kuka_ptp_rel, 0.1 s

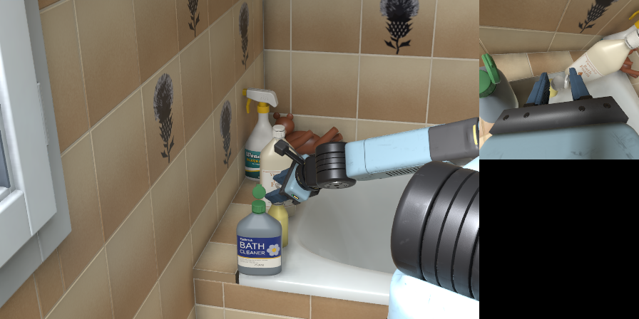R joints 114 95 68 99 -153 26 -153, 533 -710 154, 66 -51 -56, -20 -83 52, 40. Camera 217 715 909, 25 -87 -42, -97 -26 -3

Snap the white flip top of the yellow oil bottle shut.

PTP_REL {A1 0.00, A2 0.11, A3 -0.12, A4 -0.12, A5 0.91, A6 -1.31, A7 0.38}
